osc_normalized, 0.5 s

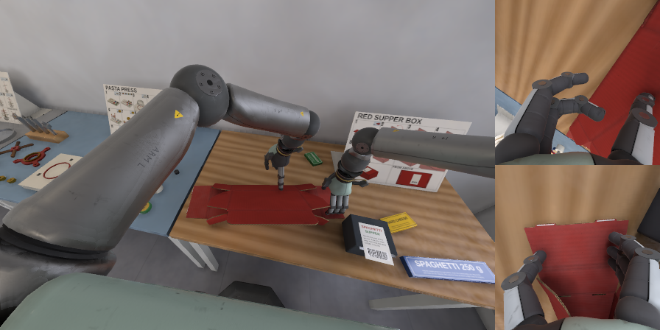R 528 -274 19, -1 -1 -100, -99 -14 1, 97, tips 0 -60 145, 23 55 147, 0 55 146, -23 58 146. L 616 -28 81, 25 19 -95, -86 -40 -31, 61, tips 0 100 129, 23 6 137, 0 22 97, -23 0 140. Base. Camera 125 12 627, 66 9 -74, 14 -99 0

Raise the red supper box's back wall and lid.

[0.000, 0.000, 0.000, 0.000, 0.000, 0.000, -0.73, 0.000, 0.008, 0.005, 0.000, 0.013, -0.002, 0.000, 0.015, 0.004, 0.000, -0.008, 0.004, 0.000, 0.000, 0.000, 0.000, 0.000, 0.000, 0.31, 0.000, 0.008, -0.005, 0.000, 0.000, 0.000, 0.000, 0.000, 0.000, 0.000, 0.000, 0.000, 0.000, 0.000, 0.000]
